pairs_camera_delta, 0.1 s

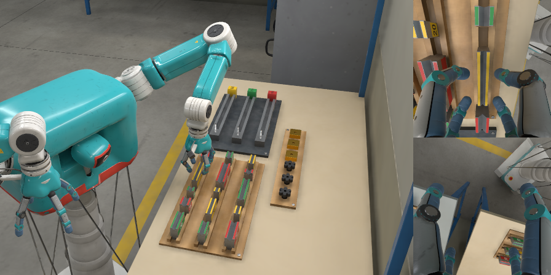R -351 168 1045, 0 83 56, 64 -43 63, 126, tips 0 -73 123, 72 0 123, 0 72 123, -72 0 123. L -26 92 1524, 0 83 56, -85 29 -43, 51, tips 0 32 123, 32 0 123, 0 -32 123, -32 0 123. Base. Camera 1871, 0 -83 -56

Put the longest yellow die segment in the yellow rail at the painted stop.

R: position x=+0 y=+0 z=+0 | L: position x=-2 y=+10 z=+8 rotation rx=+0.0 ry=+0.4 rz=+0.3 grip=-9 thumb thumb_x=+0 thumb_y=-4 thumb_z=+1 index index_x=-5 index_y=+0 index_z=+0 middle middle_x=+0 middle_y=+5 middle_z=+0 ring ring_x=+5 ring_y=+0 ring_z=+0 | base forward=+0 left=+0 turn_left=+0.0
